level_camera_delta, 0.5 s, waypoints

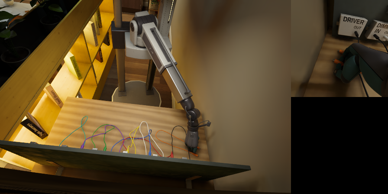R 409 903 273, 43 89 -18, -39 0 -92, 0, tips 18 35 104, 19 57 103, 6 35 84, -8 31 76, -18 32 68. Base. Camera 899, 8 81 58, 100 -9 0

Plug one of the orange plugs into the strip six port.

R504469500500500500501t501517490i504485489m500497493r500498493l502499492 B500500500
